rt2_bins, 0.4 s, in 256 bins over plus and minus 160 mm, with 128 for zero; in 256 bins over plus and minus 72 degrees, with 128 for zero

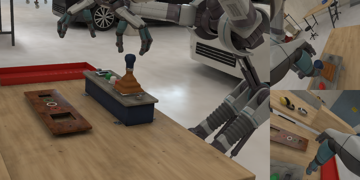R 822 -18 290, 0 0 -100, 100 0 0, 119, tips 21 -14 152, 30 130 154, 6 130 155. L 653 274 283, 0 0 -100, 85 -53 0, 66, tips 21 -15 153, 30 -101 155, 6 -101 155. Base. Camera 1107 1714 606, -30 -90 -31, -95 30 6

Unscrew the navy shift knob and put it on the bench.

0 128 128 128 128 128 128 0 128 128 128 128 128 128 128 128 128 130 125 109 128 128 122 113 128 128 128 128 128 128 128 128 128 128 128 128
